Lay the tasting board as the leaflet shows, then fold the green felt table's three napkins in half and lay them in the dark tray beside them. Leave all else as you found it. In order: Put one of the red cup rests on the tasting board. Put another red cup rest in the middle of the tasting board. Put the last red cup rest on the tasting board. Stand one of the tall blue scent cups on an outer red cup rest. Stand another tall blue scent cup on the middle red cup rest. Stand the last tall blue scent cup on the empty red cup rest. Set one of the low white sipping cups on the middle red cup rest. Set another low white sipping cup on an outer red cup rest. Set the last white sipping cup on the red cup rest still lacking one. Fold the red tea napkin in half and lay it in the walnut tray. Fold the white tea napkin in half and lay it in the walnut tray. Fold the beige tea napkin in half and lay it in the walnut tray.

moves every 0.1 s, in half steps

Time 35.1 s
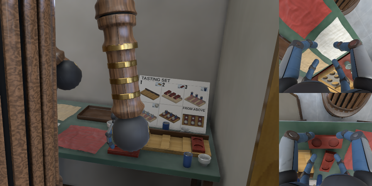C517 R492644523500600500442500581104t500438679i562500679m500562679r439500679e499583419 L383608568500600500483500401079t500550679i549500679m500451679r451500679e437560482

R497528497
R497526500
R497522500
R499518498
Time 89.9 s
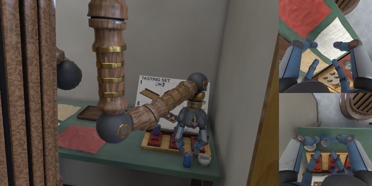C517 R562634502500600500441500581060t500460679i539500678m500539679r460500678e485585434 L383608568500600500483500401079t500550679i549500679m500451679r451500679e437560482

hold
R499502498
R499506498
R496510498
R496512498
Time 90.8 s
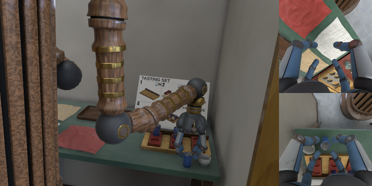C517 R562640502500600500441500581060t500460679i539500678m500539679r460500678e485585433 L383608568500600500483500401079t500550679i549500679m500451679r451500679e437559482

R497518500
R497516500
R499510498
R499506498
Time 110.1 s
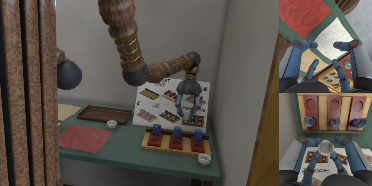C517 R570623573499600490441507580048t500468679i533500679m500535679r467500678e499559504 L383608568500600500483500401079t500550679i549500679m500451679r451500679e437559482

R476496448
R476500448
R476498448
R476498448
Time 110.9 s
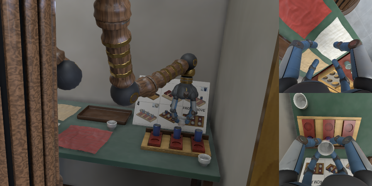C517 R561623551499600490441507580048t500468679i533500679m500535679r467500678e490573484 L383608568500600500483500401079t500550679i549500679m500451679r451500679e437559482

R477500449
R476506450
R478514453
R485530466e487512472
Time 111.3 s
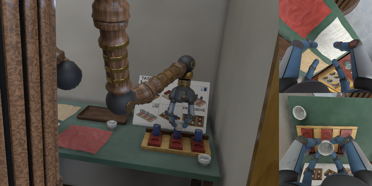C517 R556624540499600490441507580048t500468679i533500679m500535679r467500679e488578473 L383608568500600500483500401079t500550679i549500679m500451679r451500679e437559482

R491544479
R494544492
R497538497
R497528497
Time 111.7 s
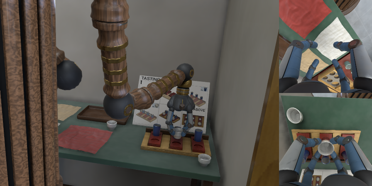C517 R555634537498599490441507580048t500468679i533500679m500535679r467500679e486580469 L383608568500600500483500401079t500550679i549500679m500451679r451500679e437559482

R497518497
R497506500
R497500500
hold
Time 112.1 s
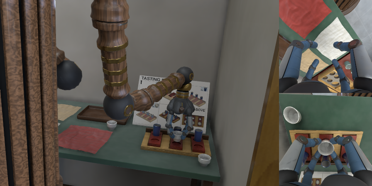C517 R555637537498599490441507580048t500468679i533500679m500535679r467500679e486580468 L383608568500600500483500401079t500550679i549500679m500451679r451500679e437559482

hold
R497500500
R497504500
R497506500
R497506500500502500500
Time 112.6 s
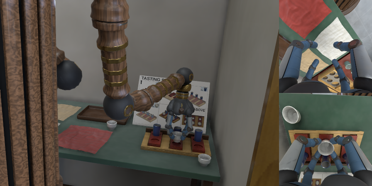C517 R555638537498599490441507580048t500468679i533500679m500535679r467500679e486580468 L383608568500600500483500401079t500550679i549500679m500451679r451500679e437559482

R497506500
R497506500
R497506500
R499506498
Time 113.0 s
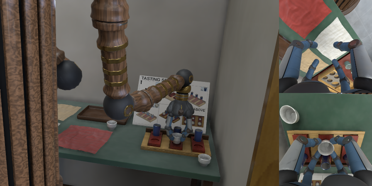C517 R555640538498599490441507581048t500468679i533500679m500535679r467500679e486580468 L383608568500600500483500401079t500550679i549500679m500451679r451500679e437559482

R499506498
R497506500
R497506500
R499508498
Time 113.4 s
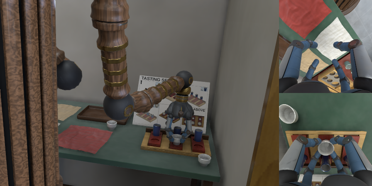C517 R555641538498599490441507581048t500468679i533500679m500535679r467500679e486580468 L383608568500600500483500401079t500550679i549500679m500451679r451500679e437559482

R499508498
R497506500
R499498498
hold
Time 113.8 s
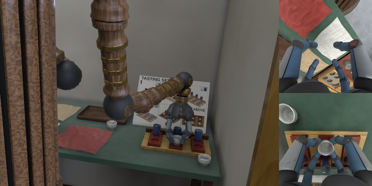C517 R555642538498599490441507581048t500468679i533500679m500535679r467500679e486580468 L383608567500600500483500401079t500550679i549500679m500451679r451500679e437559482

R497498500
hold
hold
hold
Rt500506498i491501496m502490496r508499497
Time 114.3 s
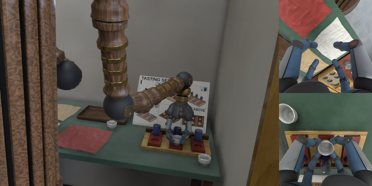C517 R555642538498599490441507581048t500468679i533500679m500535679r467500679e486580468 L383608568500600500483500401079t500550679i549500679m500451679r451500679e437560482

Rt500502499i497500499m501497499r503500499
Rt500499500i501500500m500501500r499500500
Rt500499500i501500500m500501500r499500500
Rt500498500i502500500m500502500r498500500
Rt500498500i502500500m500502500r498500500
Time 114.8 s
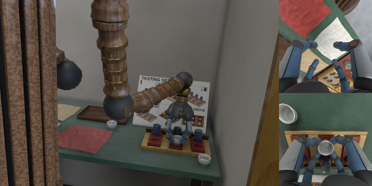C517 R555642538498599490441507581052t500465679i536500679m500537679r465500679e486580468 L383608568500600500483500401079t500550679i549500679m500451679r451500679e437559482

Rt500494500i505500500m500506500r494500500
Rt500492500i508500500m500507500r492500500
Rm500505500
hold
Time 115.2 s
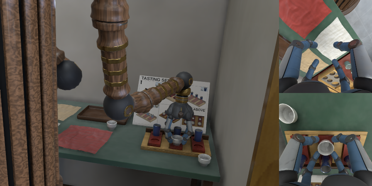C517 R555642538498599490441507581067t500457679i543500679m500543679r457500679e486580468 L383608568500600500483500401079t500550679i549500679m500451679r451500679e437559482

hold
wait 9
R499492498
R497484497
R497474497
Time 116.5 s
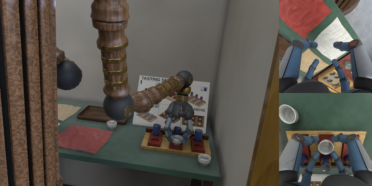C517 R555640538498599490441507581067t500457679i544500679m500544679r456500679e486580468 L383608568500600500483500401079t500550679i549500679m500451679r451500679e437559482

R497466497
R501460494499500498500
R504458486
R514470476500500497500
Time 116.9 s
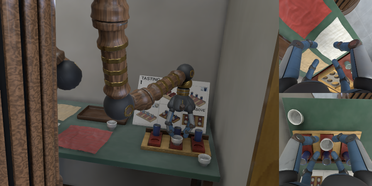C517 R556632536499599490441508581067t500457679i544500679m500544679r456500679e487580468 L383608568500600500483500401079t500550679i549500679m500451679r451500679e437559482

R522486467503500495500
R527496460503500495500
R529500459502500496500
R528500462503500497500
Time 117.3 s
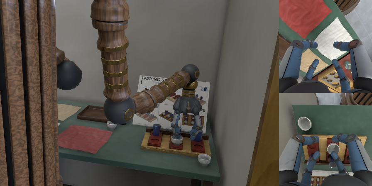C517 R563632528502600492442508581067t500457679i544500679m500544679r456500679e487582463 L383608567500600500483500401079t500550679i549500679m500451679r451500679e437559482

R527500463503500495500
R527500460503498495500
R527500460503498495500
R527500460503500495500
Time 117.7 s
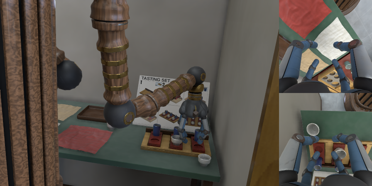C517 R570632520506600495441508580067t500457679i544500679m500544679r456500679e488583457 L383608568500600500483500401079t500550679i549500679m500451679r451500679e437559482

R527500460
R528500462502500496500
R528502462503500495500
R527504460503500495500
